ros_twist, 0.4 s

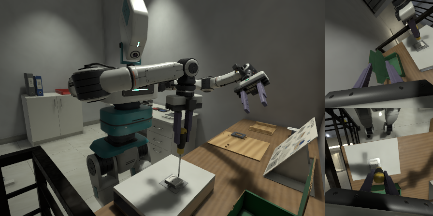R 461 -54 1050, 0 0 -100, 27 96 0, 33. L 639 141 1184, 39 -78 -48, -81 -5 -58, 50. Base. Camera 784 -521 1296, -66 72 -23, 73 68 4

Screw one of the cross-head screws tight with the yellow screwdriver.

right_twist: {linear: {x: -0.002, y: 0.001, z: -0.019}, angular: {x: 0.01, y: 0.00, z: 1.37}}
right_gripper: {position: 0.023}
left_twist: {linear: {x: 0.000, y: 0.000, z: 0.000}, angular: {x: 0.00, y: 0.00, z: 0.00}}
left_gripper: {position: 0.050}
cmd_vel: {linear: {x: 0.000, y: 0.000}, angular: {z: 0.000}}
